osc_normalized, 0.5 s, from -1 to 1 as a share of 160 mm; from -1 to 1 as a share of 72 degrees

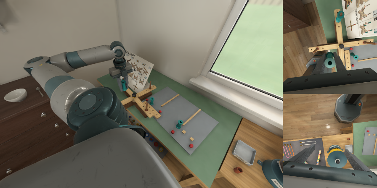R 603 -303 391, 0 0 -100, 0 100 0, 128. L 235 594 214, 1 0 -100, 99 13 1, 33. Base. Head 62 45. Camera 91 73 690, 33 62 -71, 88 -47 0

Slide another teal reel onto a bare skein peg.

[-0.002, -0.002, 0.000, 0.000, 0.000, 0.000, -1.00, -0.386, -0.013, -0.160, 0.000, 0.000, 0.000, 0.66, 0.000, 0.000, 0.000, 0.000, 0.000]
